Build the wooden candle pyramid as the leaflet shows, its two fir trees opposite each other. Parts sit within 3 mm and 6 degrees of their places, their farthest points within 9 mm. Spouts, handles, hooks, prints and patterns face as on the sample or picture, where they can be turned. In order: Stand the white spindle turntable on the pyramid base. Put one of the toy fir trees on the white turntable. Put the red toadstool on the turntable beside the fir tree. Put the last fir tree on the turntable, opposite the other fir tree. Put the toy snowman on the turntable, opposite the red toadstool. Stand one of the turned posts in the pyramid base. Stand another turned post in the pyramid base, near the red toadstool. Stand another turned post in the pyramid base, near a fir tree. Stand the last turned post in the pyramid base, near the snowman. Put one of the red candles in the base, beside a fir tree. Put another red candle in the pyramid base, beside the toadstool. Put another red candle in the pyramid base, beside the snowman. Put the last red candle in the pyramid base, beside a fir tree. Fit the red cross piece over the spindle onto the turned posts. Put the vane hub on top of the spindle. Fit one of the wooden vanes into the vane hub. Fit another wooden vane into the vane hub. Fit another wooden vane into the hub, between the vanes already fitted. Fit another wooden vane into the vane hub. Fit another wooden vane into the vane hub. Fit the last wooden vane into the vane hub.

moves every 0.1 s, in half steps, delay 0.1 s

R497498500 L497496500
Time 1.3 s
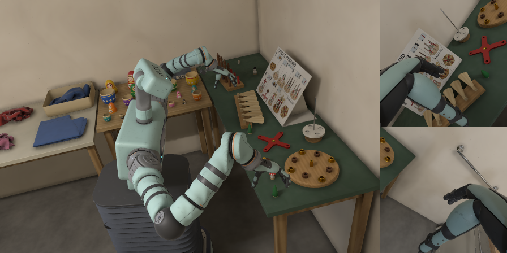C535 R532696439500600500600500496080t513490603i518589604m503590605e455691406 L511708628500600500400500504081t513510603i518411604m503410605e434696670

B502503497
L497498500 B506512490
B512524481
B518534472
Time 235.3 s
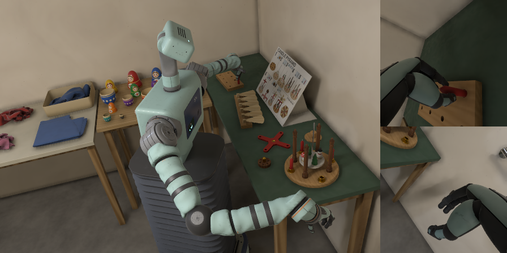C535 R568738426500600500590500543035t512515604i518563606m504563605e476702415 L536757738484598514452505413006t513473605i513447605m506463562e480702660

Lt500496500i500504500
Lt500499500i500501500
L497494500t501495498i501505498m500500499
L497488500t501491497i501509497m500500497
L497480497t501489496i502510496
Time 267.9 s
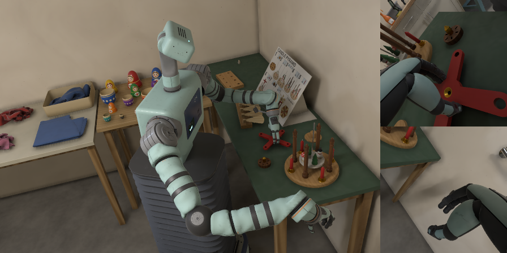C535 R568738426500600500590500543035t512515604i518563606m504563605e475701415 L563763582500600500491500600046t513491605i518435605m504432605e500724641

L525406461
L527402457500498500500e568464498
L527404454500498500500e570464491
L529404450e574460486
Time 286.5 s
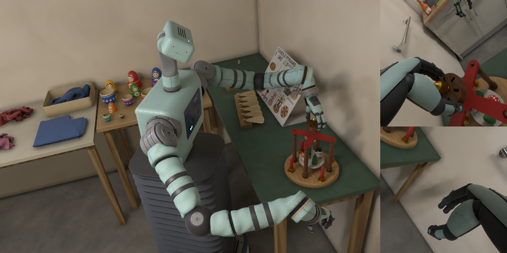C535 R567738426500600500590500543035t512515604i518563606m504563605e475701415 L592711529498600499464500593052t515493605i517429605m503429605e551698608

Lt501465491
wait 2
L498504501
L498498501t500473495i500518498m501509499
Lt500491500i500506500m500503500
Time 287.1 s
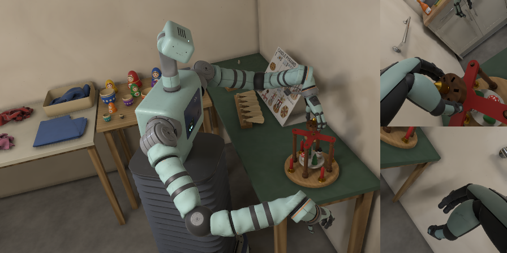C535 R568738426500600501590500543035t512515604i518563606m504563605e475701415 L592711529498600499464500593052t515493604i517429605m503429605e551697608

Lt500501500i500499500m500499500
L497498503i499499500m500499500
Lt501501500i499498500m500498500
Lt500501500i500498500m500498500
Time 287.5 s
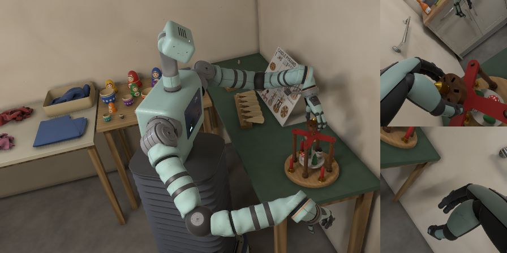C535 R568738426500600500590500543035t512515604i518563606m504563605e475701415 L593711529498600499464500593056t515495604i517427605m503427605e551697608

Lt500506500i500494500m500494500
Lt499510500i501489500m500489500
Lt499509500i501492500
Lt499505500i501496500m501495500
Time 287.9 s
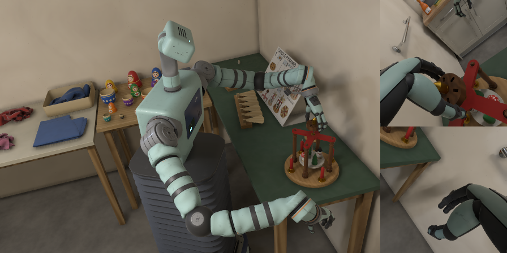C535 R568738426500600500590500543035t512515604i518563606m504563605e475701415 L593711529498600499464500593075t514504605i517417605m503417605e551697608

L498496501t499501500
L498486501
L498472501
L497458503
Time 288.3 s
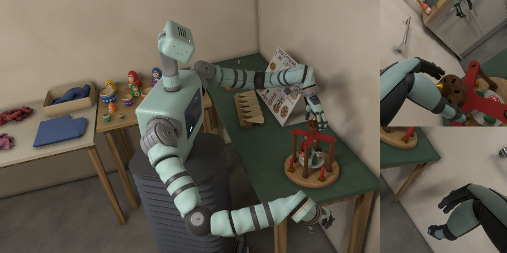C535 R568738426500600500590500543035t512515604i518563606m504563605e475701415 L593709529498600499464500593077t513506605i518416606m504416605e552696608

L495448504
L490448513
L484454524
L474466540500504500500
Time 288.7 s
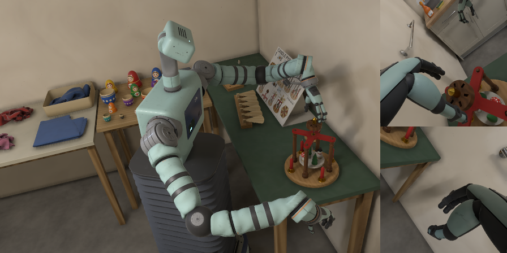C535 R568738426500600501590500543035t512515604i518563606m504563605e475701415 L591699532498600499464500593077t513506605i518416606m504416605e554689611

L466476549501506502500e488494541
L467484548500506503500
L474490537500506503500
L484494521
